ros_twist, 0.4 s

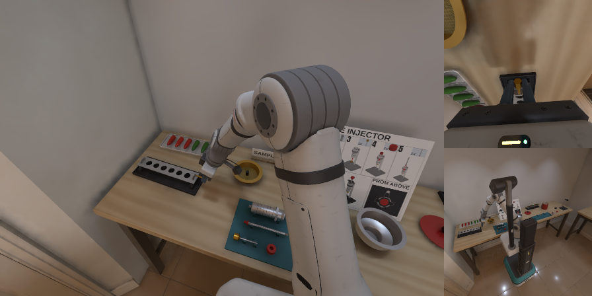R 465 369 74, 4 34 -94, -99 11 -1, 17. Base. Head 16 43. Camera 4 172 693, 70 20 -68, 27 -96 0

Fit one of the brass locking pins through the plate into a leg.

twist: {linear: {x: 0.002, y: 0.001, z: -0.004}, angular: {x: 0.00, y: 0.00, z: 0.00}}
gripper: {position: 0.000}
cmd_vel: {linear: {x: 0.000, y: 0.000}, angular: {z: 0.000}}
head: {pan: 0.00, tilt: 0.00}
